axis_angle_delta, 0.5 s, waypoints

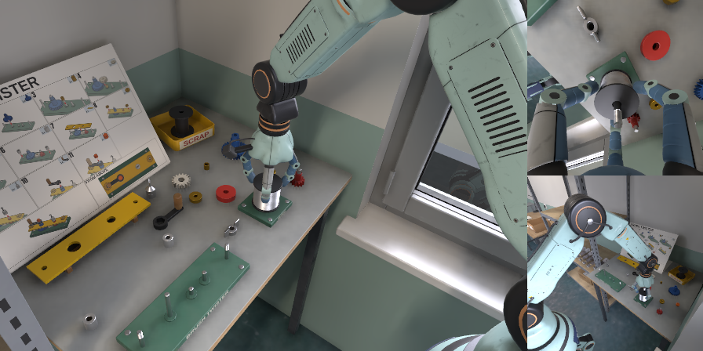R 494 -32 72, 1 0 -100, 72 -69 0, 59, tips 0 -36 146, 32 20 147, -34 20 147. Base. Camera 24 407 660, 56 -51 -66, -62 -78 7

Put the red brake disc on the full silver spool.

position: 0.0 0.1 2.0; rotation: 0.82 0.56 -0.11 0.1; gripper: 7.5; thumb: 0.0 -1.0 0.0; index: 0.8 0.3 0.0; middle: -0.6 0.3 0.0
base: 0.0 0.0 0.0
